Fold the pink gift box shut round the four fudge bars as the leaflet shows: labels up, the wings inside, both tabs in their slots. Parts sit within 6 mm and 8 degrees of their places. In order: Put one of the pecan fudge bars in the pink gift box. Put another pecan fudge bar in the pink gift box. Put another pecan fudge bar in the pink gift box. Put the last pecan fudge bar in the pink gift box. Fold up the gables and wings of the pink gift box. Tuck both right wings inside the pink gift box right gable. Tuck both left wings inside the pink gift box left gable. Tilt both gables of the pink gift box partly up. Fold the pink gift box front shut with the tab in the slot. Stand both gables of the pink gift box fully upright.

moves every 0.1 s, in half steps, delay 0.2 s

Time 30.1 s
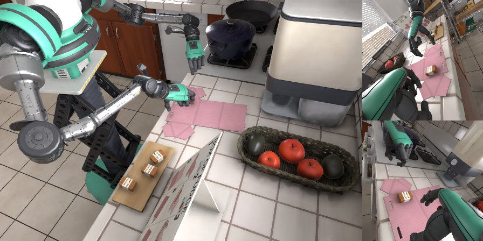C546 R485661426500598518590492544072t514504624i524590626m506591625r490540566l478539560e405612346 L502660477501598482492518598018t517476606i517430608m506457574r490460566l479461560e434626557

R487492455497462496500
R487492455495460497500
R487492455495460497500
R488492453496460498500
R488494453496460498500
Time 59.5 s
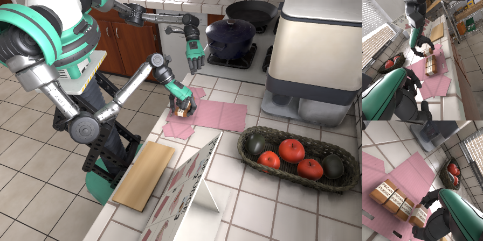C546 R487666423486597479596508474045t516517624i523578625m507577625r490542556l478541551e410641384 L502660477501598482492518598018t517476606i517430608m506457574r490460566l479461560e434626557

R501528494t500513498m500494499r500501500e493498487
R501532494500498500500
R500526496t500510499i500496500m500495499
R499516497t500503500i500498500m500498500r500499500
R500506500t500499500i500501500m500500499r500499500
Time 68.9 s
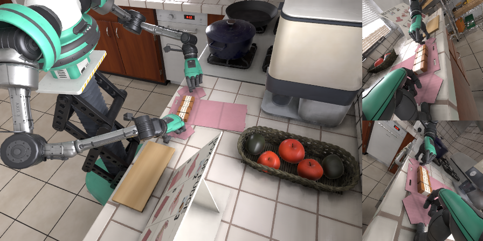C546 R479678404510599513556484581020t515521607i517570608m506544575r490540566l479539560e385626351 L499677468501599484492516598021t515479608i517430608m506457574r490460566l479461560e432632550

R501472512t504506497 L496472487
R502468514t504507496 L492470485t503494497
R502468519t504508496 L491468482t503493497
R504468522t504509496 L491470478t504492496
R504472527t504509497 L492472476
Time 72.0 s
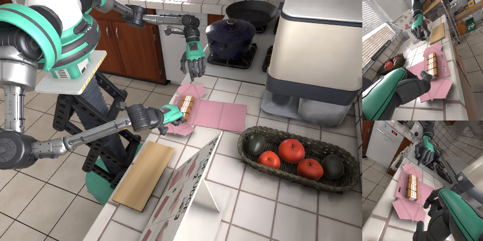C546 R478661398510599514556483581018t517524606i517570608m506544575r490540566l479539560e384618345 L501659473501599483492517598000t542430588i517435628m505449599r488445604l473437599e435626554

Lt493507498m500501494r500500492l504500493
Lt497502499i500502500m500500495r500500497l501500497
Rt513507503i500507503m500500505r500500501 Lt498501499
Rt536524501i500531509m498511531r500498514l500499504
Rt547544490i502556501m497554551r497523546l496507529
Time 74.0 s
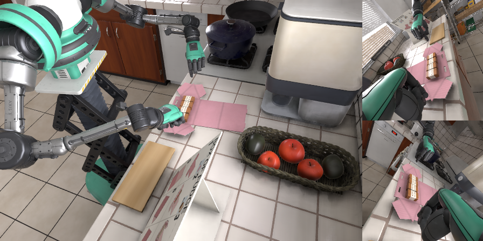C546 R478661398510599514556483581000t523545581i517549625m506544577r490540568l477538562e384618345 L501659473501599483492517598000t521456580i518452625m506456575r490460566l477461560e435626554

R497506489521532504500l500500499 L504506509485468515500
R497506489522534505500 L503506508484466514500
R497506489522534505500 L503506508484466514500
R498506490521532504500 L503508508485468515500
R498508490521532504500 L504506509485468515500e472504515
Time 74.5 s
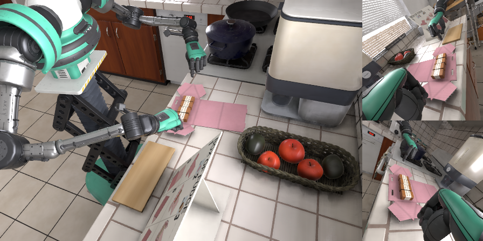C546 R478662397511596527574474562000t521545581i517548625m506544574r490540566l478539560e378618345 L502660474496596471467526591000t521456580i518452625m506456575r490460566l477461560e430628556

R498508490521532504500 L504508509484466514500e469504516
R497508492521534504500 L503508508484466514500
R497506492521534504500 L501506507484468514500
R495508493522532505500 L501506507485468515500
R497508492522532505500 L501508507485468515500
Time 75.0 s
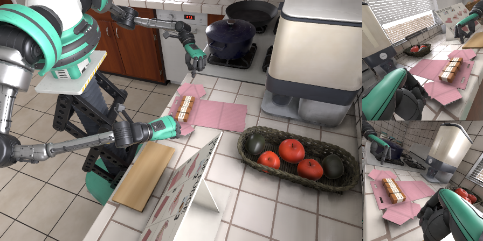C546 R478663395517590540589469532000t521545581i517548625m506544574r490540566l478539560e369619346 L503662476494590456439532573000t521456580i518452625m506456575r490460566l477461560e422630560

R497508494521532504500 L502508505484466514500
R497508494521532504500 L502508505484466514500
R497510494521532504500 L502508505485468515500
R497510496521532504500 L500510504486468513500
R497514496519530503500 L502516505487472511500
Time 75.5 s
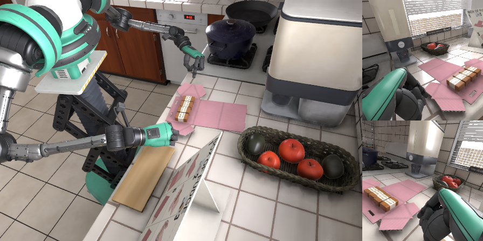C546 R478665393527582550595470499000t521545581i517548625m506544574r490540566l478539560e361623352 L503664477498582443417530547000t521456580i518452625m506456575r490460566l477461560e414632561

R497524496516524504500 L500524504488476510500
R500538500510514503500 L500538500494486508500
R500548504 L498546495498494504500
R501534503 L500532496
L499512497
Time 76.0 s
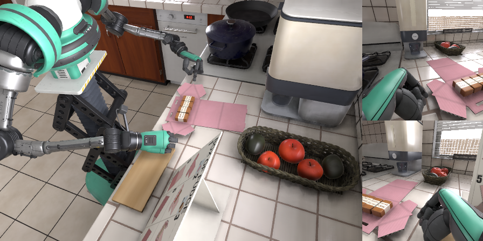C546 R478671393535576555594474476000t521545581i517548625m506544574r490540566l478539560e355631363 L504670478502576435407526527000t521456580i518452625m506456575r490460566l477461560e407636558

hold
hold
hold
R502500501
R505502507 L499502493
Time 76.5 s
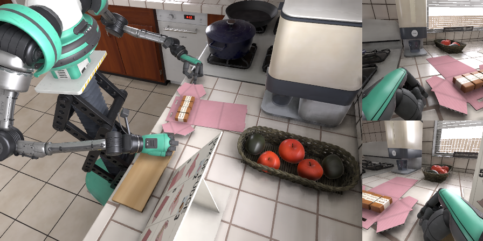C546 R478674393535576555594474476000t521545581i517548625m506544574r490540566l478539560e356631363 L504673477503576435407526526000t521456580i518452625m506456575r490460566l477461560e407637557

R509502518 L498504481
R510496528 L495494475
R509484530 L493478474
R509472530 L491466473
R508464531i500499500 L492462469
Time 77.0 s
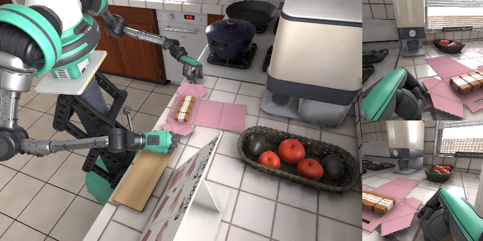C546 R480674398535576555594474476000t521545581i517548625m506544574r490540566l478539560e357634366 L503672474503576435407526526000t521456580i518452625m506456575r490460566l477461560e407638555

R509462534i500498499 L490464463i499500500
R509466539i500499500 L489470460
R511472544 L489476460
R511480544 L488482462
R509486539 L491488466
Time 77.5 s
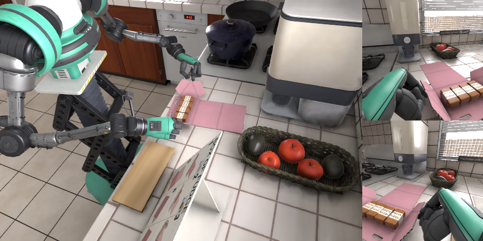C546 R482665406535576554593474476000t521544580i517546624m506544574r490540566l478539560e358639374 L501664465503576435407526526000t521456580i517452625m506456575r490460566l477461560e407641551

R508492531 L491492470
R508496529i500502501 L491496473
R508498529 L491500473
R505500516 L498502490i500501500
R498502495 L507504522
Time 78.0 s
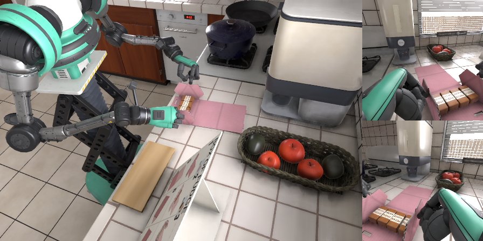C546 R484663415535576554593474476000t521544580i517547624m506544574r490540566l478539560e361644382 L498662457503576435407526526000t521456580i517452625m506456575r490460566l477461560e406644545

R492502476 L514502550
R492502469 L518498561
R491500466 L517486554504498502500
R492500464i499500500 L512474533513498505500
R490496463 L506466501520498508500
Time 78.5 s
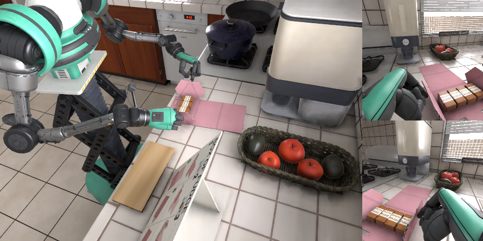C546 R484663411535576554593474476000t521545580i517548625m506544574r490540566l478539560e361643380 L501662465503576436407525526000t521456580i517453624m506456575r490460566l477461560e407641550

R491494461 L500466466526496511500
R483494468i500499500 L490478432522496509500
R473494479499500502500 L484496409514496503500
R461492493496500503500 L477512396510498498500
R450492510496500503500 L475516392508500497500
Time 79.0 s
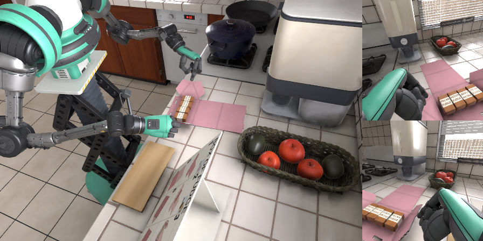C546 R480662403535576554594474476000t521545580i517548625m506544574r490540566l478539560e357638373 L500656459498586449405514527000t521456580i517453624m506456575r490460566l477461560e415642545

R445492519496502503500 L475516392508500497500
R446494522496502503500 L477518391506498497500e515510422
R459504517496500503500 L476520393505498498500e533496445
R477518515496500503500 L475522397e551486463
R493526510 L480530417e548484477
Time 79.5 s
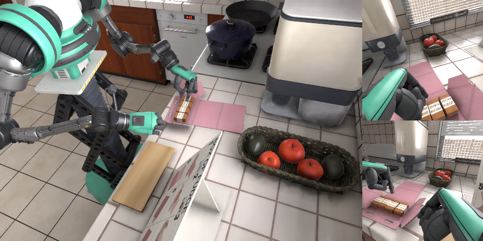C546 R467660406534579551594475476000t521545580i517548624m506544574r490540566l478539560e345634376 L495660431500589455405514527000t521456580i517453624m506456575r490460566l477461560e419647525

R504528505 L487538446e532488490
R506522501 L493532474498500499500e519492498
L496516491
L498504499
R500498500
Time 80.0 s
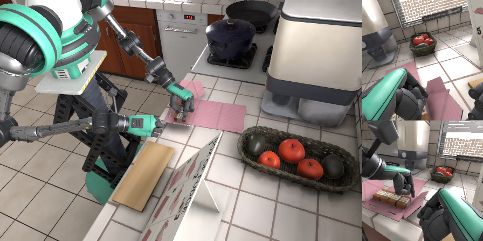C546 R466667407533580550594476476000t521545580i517548624m506544574r490540566l478539560e343633378 L491668415501590456405514527000t521456580i517453624m506456575r490460566l477461560e429644519

hold
R506502501 L499502497500502500500
R514506503500504500500 L493506492500504500500
R515508506 L489510490500504500500
R512506506 L492512489
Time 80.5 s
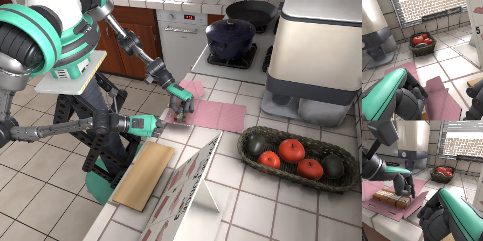C546 R467667407534580550594476476000t521545580i517548624m506544574r490540566l478539560e344634378 L491668415501590456405514527000t521456580i517453624m506456575r490460566l477461560e429644519

R509504505 L496516491
R510500503 L496520491
R510498503 L496526491
R512498504 L497530494
R516498504 L496528498
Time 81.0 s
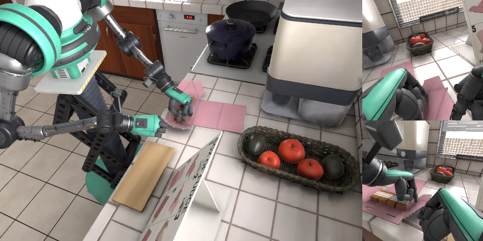C546 R470668408534580550594476474000t521545580i517546624m506544574r490540566l478539560e346636381 L490670413501590455405515529000t521456580i517453624m506456575r490460566l477461560e428644518

R521502502 L497520501
R526504502 Li500498501
R527506500
R527508500i499503501 Li500498501
R523512499i499505502
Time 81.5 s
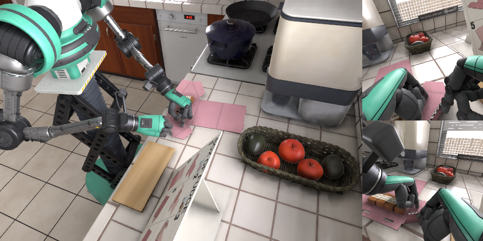C546 R474669409534580550594476474000t521545580i518545624m506544574r490540566l478539560e350639381 L489673412500589455405515529000t521456580i518453624m506456575r490460566l477461560e427644517

R522516500i499507502
R521520499 Li499498501
R516516499i499506502
R510512498
R507496495502500505500
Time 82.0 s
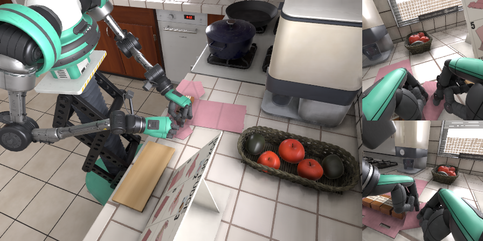C546 R479672409534580550594476474000t521544580i518545624m506544574r490540566l478539560e356641381 L489673412500589455405515529000t521456580i517453624m506456575r490460566l477461560e427644517

R506474488504500513500i499507502 Li499497501
R507456483506500519500
R506452480505500521500
R508462484505500516500i499502500 L500506504
R514474487i500499500 L502496505
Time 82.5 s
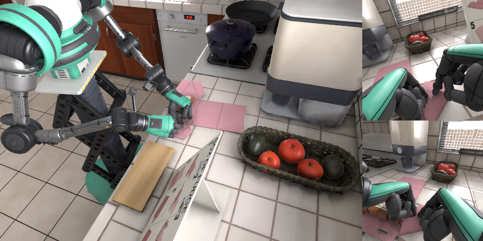C546 R480667406527581552595486474000t521545580i517550625m506544574r490540566l478539560e360642379 L489673412500589455405515529000t521456580i517453624m506456575r490460566l477461560e427644517

R514486489501500503500i500498499 L503486508i499497501
R515490492 L503478506
R520498488496500507500 L496478507501500503500i500501500
R529508479493498517500 L487482507503500508500i500502499
R538518470491498527500 L478486509505500512500
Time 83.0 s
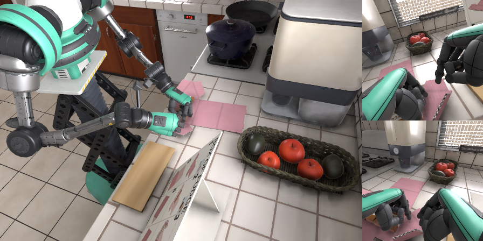C546 R484662403522582553596492473000t521545580i517548624m506544574r490540566l478539560e366642376 L489670413500590456405514529000t521456580i517450625m506456575r490460566l477461560e428644518

R544522467490500533500 L473486509504500513500i500501500
R543526466490500533500 L473490509504500513500i500501500
R538528470488498532500 L477500506504500513500
R525532482490498524500 L483510502i500501500
R506538497494500512500 L491518500e502498505
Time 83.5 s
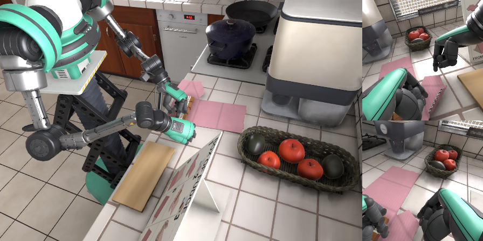C546 R493668395500589546595514474000t521545580i517548624m506544574r490540566l478539560e385641370 L483667416491591459404503529000t521456580i517452625m506456575r490460566l477461560e428644518

R495534504 L497516501e503498506
R495518506 L499508502499500502500e501500503
hold
hold
hold
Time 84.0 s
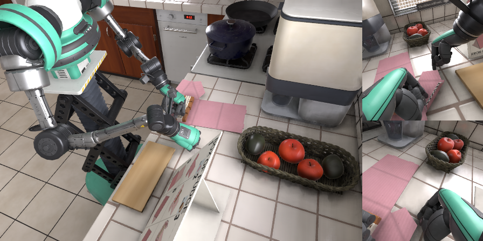C546 R494675394492590543594521474000t521545580i517548624m506544574r490540566l478539560e392641370 L481670416488591459404500529000t521456580i517453624m506456575r490460566l477461560e427644519

hold
R488498510 L501502498
R478496520 L500506496500502500500
R482490522 L499510497
R493484519 L499510497
R496482516i499503501 L498510499
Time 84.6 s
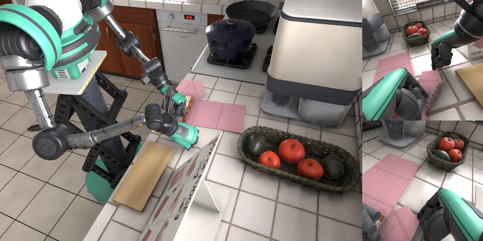C546 R492674396492590542594521473000t521545580i517548624m506544574r490540566l478539560e389641371 L482671415487591459404500529000t521456580i517453624m506456575r490460566l477461560e427644519

R495482518i499503501 L498512499i500498501
R494484520i500502501 L496514498
R493484521i500499500 L496518498502500501500
R490488524i501496499 Li499495502
R486494527i501494498 Li499495502
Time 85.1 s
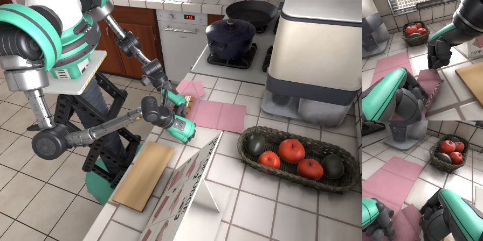C546 R490670400492590542594521473000t521545580i516555626m506544574r490540566l478539560e389641371 L482672415488590459404501530000t521456580i518455624m506456575r490460566l477461560e427644519

R484500526i501493498 Li499494502
R482504522i501492498 Li499494502
R481510519i502491497 L496512500i499493502
R482516518
R485518517i502490496 Li498493502
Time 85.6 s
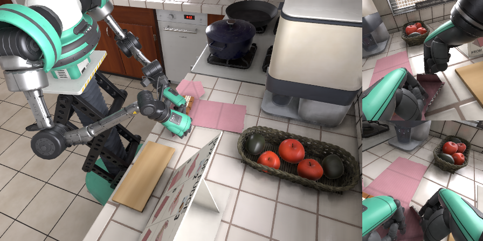C546 R487669405493590542594520473000t521545580i516553626m506544574r490540566l478539560e387642372 L482673415488590459404500530000t521456580i518455624m506456575r490460566l477461560e427644518

R484520514i501494498
R488516510i501495498 Lr500500499
R494508503503500499500i500495498 Li498492502
R493494496506500488500i500496498
R491480491508500475500i500499499
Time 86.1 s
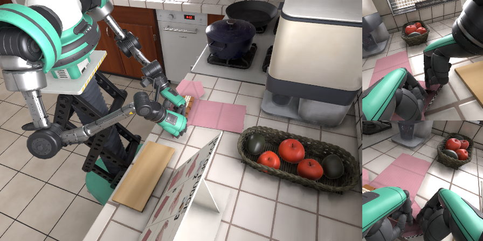C546 R483673408493590542594520473000t521544580i518544623m506544574r490540566l478539560e383643374 L481673415488591459405501530000t521456580i517454624m506456575r490460566l477461560e427644518

R489470487509502469500i499500500 Li498492502
R488468485510502467500i499501501 Li498491503
R488468485512502468500
R489470486510502472500i500499500 L500508500
R488476492507502481500i500501500 L501500503
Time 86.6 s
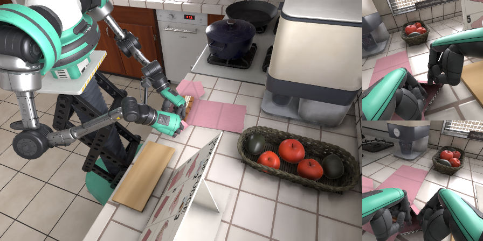C546 R481668407510587549596503474000t521544580i518544623m506544574r490540566l478539560e371642373 L481673415488591459405501530000t521456580i517453624m506456575r490460566l477461560e427644518

R487486495502500492500i500502501 L500490504i498491503
R485490499 L502482505i499494502
R487490503i499503501 L504474509499500497500i499500500
R504488518 L509462522497500489500i501506498
R523488534 L513454545494500481500i501507498
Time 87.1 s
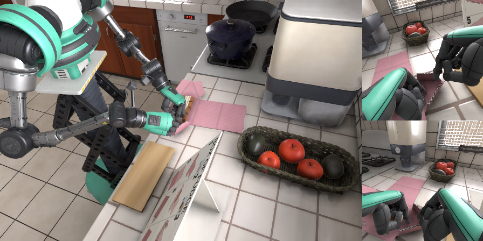C546 R478662405523582553596491473000t521545580i518546624m506544574r490540566l478539560e361640373 L481671415487591460404500530000t521456580i516444627m506456575r490460566l477461560e427644519

R535492554497500501500 L515454571491500482500
R539496568493500501500 L514462591489500486500i501503499
R539498581488500501500 L509474604488502492500i500501500e479476611
R536502586487502500500 L506486611490502497500e475464618
R534504590485502499500 L503492612491502500500e469452617
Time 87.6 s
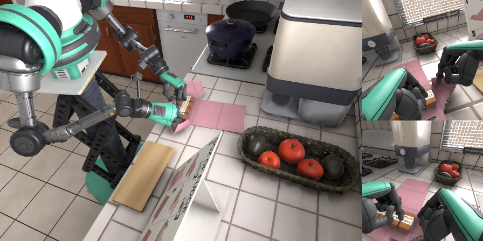C546 R484660415522583551596491473000t521545580i517548624m506544574r490540566l478539560e369644378 L485661429499589455405514529000t521456580i517452625m506456575r490460566l477461560e424643533

R535504593485502499500e557516554 L503494612491502500500e466440613
R535508593487500500500e563508535 L503494612489502499500e467426611
R534512590488500501500e569502515 L502496609489502499500
R531514584e567494505 L501504598488502498500
R527520575e559492499 L502516578485502494500
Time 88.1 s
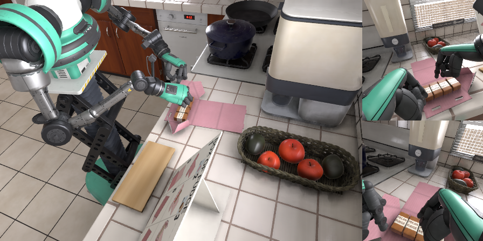C546 R493662437523589540595487473000t521545580i517548624m506544574r490540566l478539560e384649392 L485658458501585447406519529000t521456580i517452625m506456575r490460566l477461560e416630562

R516528551e539492493 L506534541488502496500
R508532529e518496496 L509544509
R503522511e504498497 L508532493
hold
hold
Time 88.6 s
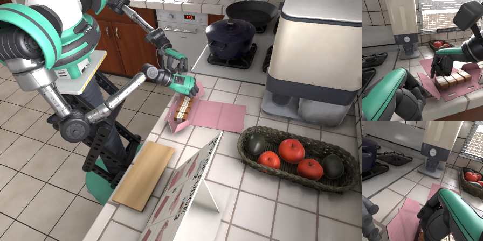C546 R498668453523590537595486473000t521545580i517548624m506544574r490540566l478539560e396648393 L487663473502579439407524529000t521456580i517452625m506456575r490460566l477461560e411617575

R498500499
L500500500
R502502501 L505502494
R504504502498502499500 L512506490
R504504502 L515508488501502498500
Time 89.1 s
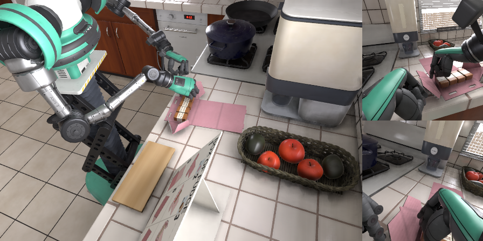C546 R499669454523590538595486473000t521545580i517548624m506544574r490540566l478539560e396648392 L487665473502579439407524529000t521456580i517452625m506456575r490460566l477461560e411618574

R504506502500502500500e509498491 L515508488
R504510505e515496485 L510506489
R503514506i500501500e513496489 L507504490
R501520507i500501501e505498498 L506500489
R501526507i500502501 L506498489
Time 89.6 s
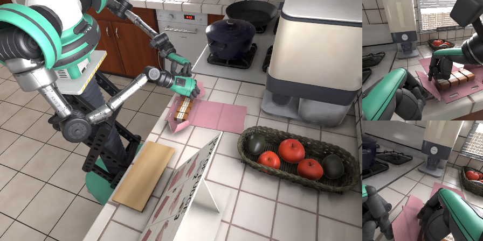C546 R500670454524590537595486472000t521545580i517547624m506544574r490540566l478539560e398647392 L490667470502580440408525529000t521456580i517453624m506456575r490460566l477461560e414621571

R500530504i499503501 L507498490
R498530504i499502501 L510496489
R500522500 L514498487i500498501
L518502482
L521506482i499496501
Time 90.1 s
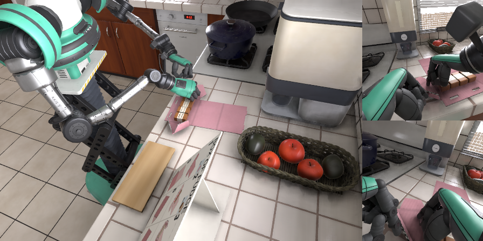C546 R500674456525589537595485472000t521544580i517547624m506544574r490540566l478539560e399647392 L492667468502580440408525529000t521456580i517454624m506456575r490460566l477461560e415623570

L522508484
L520512488
Ri500502501 L520514488i499496501
L519518490i499495502
L516520490i499492502
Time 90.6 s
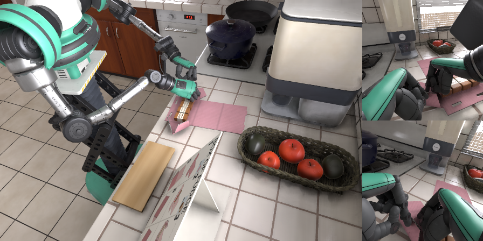C546 R500675456525589537595485472000t521545580i517547624m506544574r490540566l478539560e399647392 L496668464502580439408525530000t521456580i518455623m506456575r490460566l477461560e419626566

Rt501499501 L510516494
Ri499502501 L508506497501500503500i499494502
L511484506503500508500i499494502
L515466510505500516500i499493502
L517454511507500522500
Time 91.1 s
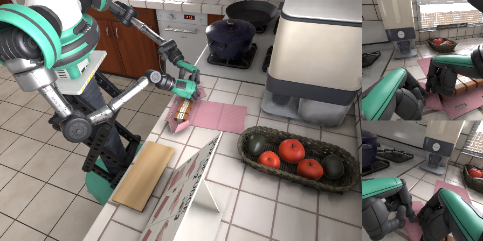C546 R500675456525589537595486472000t521544580i518547624m506544574r490540566l478539560e399647392 L499671462501580439408524530000t521456580i518454624m506456575r490460566l477461560e421627563

Rt499500500i499501500 L515456510508500520500i499496501
R497500496i499500500 L517468507505500512500i499500500
R498490495 L517480502i500501500
R499480493 L518488500i500502499
R498476495 L521492499502500501500
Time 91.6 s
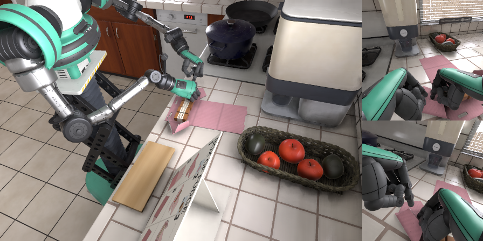C546 R500674456524590537595486472000t521544580i517548624m506544574r490540566l478539560e399647392 L502662465490582443405509530000t521456580i517450625m506456575r490460566l477461560e429621565

R489480499502500505500i500499500 L530504502510500507500
R480484503503500508500 L544514502519500515500i500501500
R474486507504500513500 L552522504526500520500i500502500
R470488509505500516500i500501500 L555524503527502521500i500501500
R475496509504500513500 L552526504528502519500i500499500
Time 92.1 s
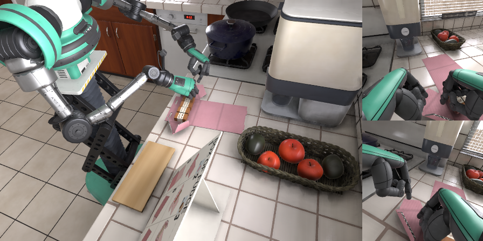C546 R498670455522590538595489472000t521544581i517547624m506544574r490540566l478539560e399647391 L509662466485585449405502531000t521456580i517452624m506456575r490460566l477461560e435621560

R480506508502500510500 L543528504527502516500
R488514505502498505500 L518536500519500512500i500499500
R496518503501498503500i500502501 L498540499
L491528500i500498501
R499504502
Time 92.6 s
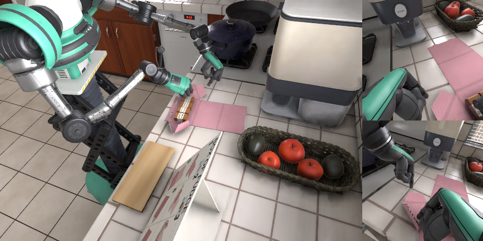C546 R492670457512591540596499472000t521544580i518546624m506544574r490540566l478539560e397647392 L520670467470590468407479530000t521456580i518454624m506456575r490460566l477461560e448620547

L500500500
R500500500
hold
hold
R504504497500502500500 L488498492500502500500
R508510497500504500500 L479496484
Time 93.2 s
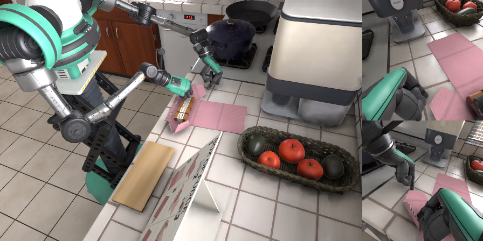C546 R492672457512591540596500472000t521544581i518548625m506544574r490540566l478539560e397648392 L519673467470590469407479530000t521456580i518452625m506456575r490460566l477461560e447622547

R507510499 L477492484500502500500
R504510502 L484486487
R499510502 L488482489
R498512504i499501500 L488482489
R498514504 L484482487i500502499
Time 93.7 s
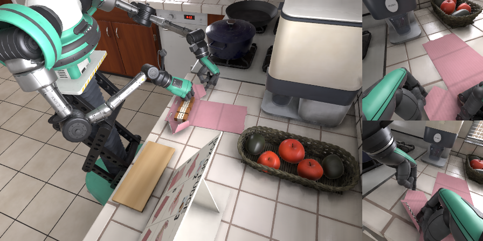C546 R493673457513591540596500470000t521544581i518547624m506544574r490540566l478539560e397648393 L515672464469590469407479531000t521456580i518451625m506456575r490460566l477461560e446622547

R498518504e502498496 L481484485
Ri499503501 L478488486i500505499
R496514503 L473494486i500502500
R496514503 L472500490i500501500
Ri499504501 L472504492i500503499
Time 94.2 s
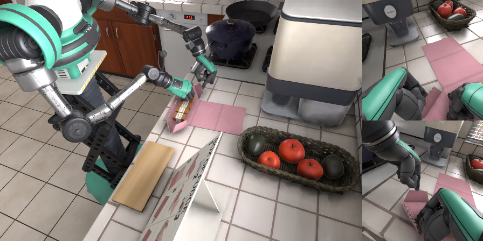C546 R493674457513591540596499470000t521544580i518544623m506544574r490540566l478539560e398647392 L512668462470590469407479530000t521456580i517452624m506456575r490460566l477461560e446621548

Ri499504501 L473510495i500504499e492500512
Ri499505502 L475514496i500504499
Ri498508503 L477520497i500504499
Ri499506502 L480522499
Ri499507502r501500499 L487518500
